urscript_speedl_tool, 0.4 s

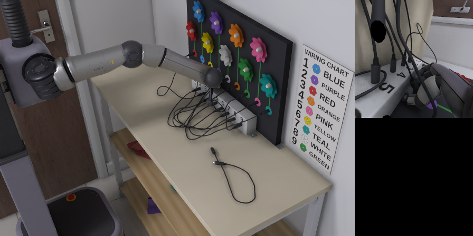R 93 940 1405, 53 68 51, -72 3 70, 13, tips 14 22 90, 14 57 92, 5 37 62, -8 33 55. Base. Camera 1013, -3 62 79, 100 6 0

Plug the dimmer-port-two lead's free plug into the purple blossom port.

speedl(in_tool([0.001, 0.001, -0.001, 0.00, 0.00, 0.00]), a=5)
rq_move(241)
set_thumb([0.000, 0.013, 0.000])
set_index([0.002, -0.019, 0.000])
set_middle([0.000, 0.000, 0.000])
set_ring([0.000, 0.000, 0.000])
set_base([0.000, 0.000, 0.000])
